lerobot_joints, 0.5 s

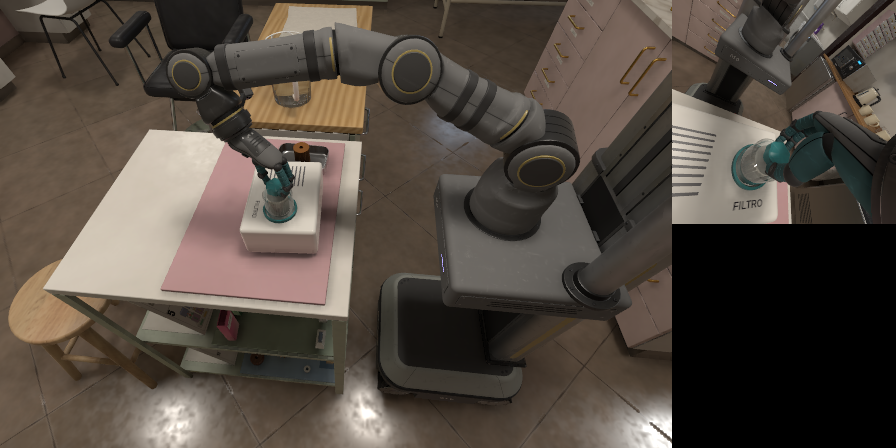R joints 10 57 29 42 -1 113 -138, 507 51 166, 0 0 -100, -88 48 0, 26, tips 13 21 104, 20 59 105, 5 60 104. Torso joints 498. Base. Camera 346 464 619, 7 -59 -80, -99 -10 -1
{"j1.pos": 10.0, "j2.pos": 57.5, "j3.pos": 28.8, "j4.pos": 42.5, "j5.pos": -0.5, "j6.pos": 112.9, "j7.pos": -138.5, "grip.pos": 32, "thumb_x.pos": 12.8, "thumb_y.pos": 21.2, "thumb_z.pos": 103.8, "index_x.pos": 20.1, "index_y.pos": 59.2, "index_z.pos": 104.6, "middle_x.pos": 4.9, "middle_y.pos": 59.7, "middle_z.pos": 104.4, "t1.pos": 498.1, "forward.pos": 0.0, "left.pos": 0.0, "turn_left.pos": 0.0}

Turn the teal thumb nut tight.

{"j1.pos": 21.9, "j2.pos": 42.7, "j3.pos": 28.0, "j4.pos": 68.2, "j5.pos": 15.9, "j6.pos": 86.5, "j7.pos": -112.8, "grip.pos": 13, "thumb_x.pos": 16.8, "thumb_y.pos": 56.1, "thumb_z.pos": 87.7, "index_x.pos": 18.1, "index_y.pos": 40.4, "index_z.pos": 98.7, "middle_x.pos": 5.0, "middle_y.pos": 40.9, "middle_z.pos": 96.6, "t1.pos": 498.1, "forward.pos": 0.0, "left.pos": 0.1, "turn_left.pos": 0.0}
